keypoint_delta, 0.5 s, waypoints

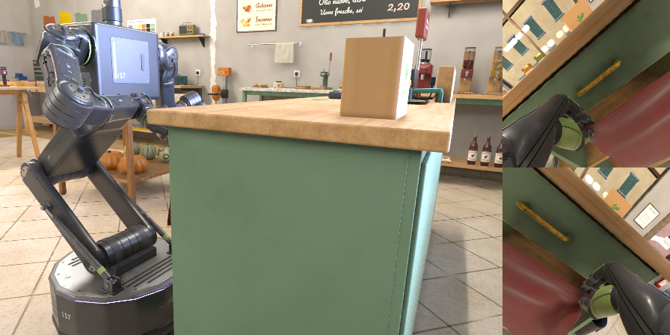R -203 229 1092, 30 94 -15, 82 -33 -46, 0, tips 16 39 123, 21 54 125, 4 54 124, -12 49 122, -27 51 110. L -89 226 1298, 29 94 -16, -82 33 46, 0, tips 16 -39 124, 22 -53 126, 4 -53 125, -12 -47 122, -27 -49 110. Camera 948, 1 23 97, 100 -2 0

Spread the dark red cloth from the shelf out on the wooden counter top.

R500451500497502502504499498t501507497i499496498m500498499r500500500l500500500 L500451500t500491497i499506498m500502499l500500500
